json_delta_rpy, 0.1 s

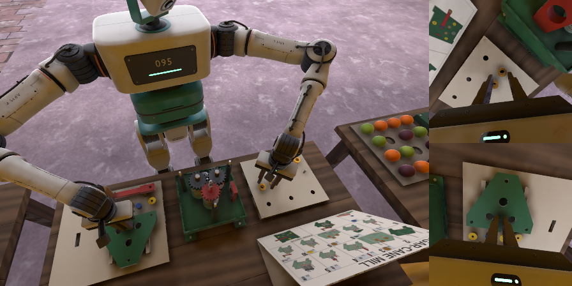R 438 -270 37, 0 0 -100, -10 -100 0, 12. L 466 270 54, 0 1 -100, -72 -69 -1, 42. Base. Camera 688 -46 760, -54 22 -81, 35 94 2

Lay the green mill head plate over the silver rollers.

{"right": {"position": {"x": 0.0, "y": 0.0, "z": 12.0}, "grip": 0.00}}
